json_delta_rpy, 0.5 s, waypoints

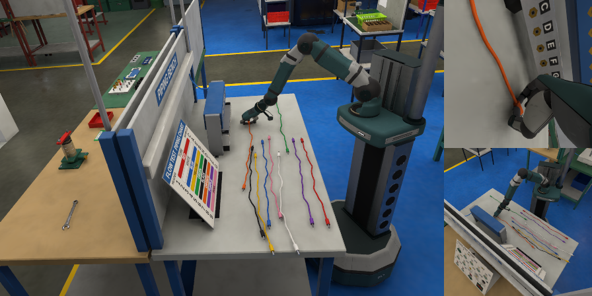R 443 -476 -1, -14 -46 -87, 95 -30 0, 2, tips 18 34 106, 19 58 107, 6 44 68. Base. Camera 1118 1064 964, -25 -79 -55, -93 36 -9

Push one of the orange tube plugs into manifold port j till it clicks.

{"arm": {"position": {"x": -0.5, "y": -0.5, "z": 24.6}, "rotation": {"roll": -0.1, "pitch": 0.4, "yaw": 0.2}, "grip": 0.00, "thumb": {"thumb_x": 0.9, "thumb_y": 7.8, "thumb_z": -3.9}, "index": {"index_x": 0.8, "index_y": -8.0, "index_z": -3.9}, "middle": {"middle_x": 0.0, "middle_y": 0.5, "middle_z": -3.5}}}
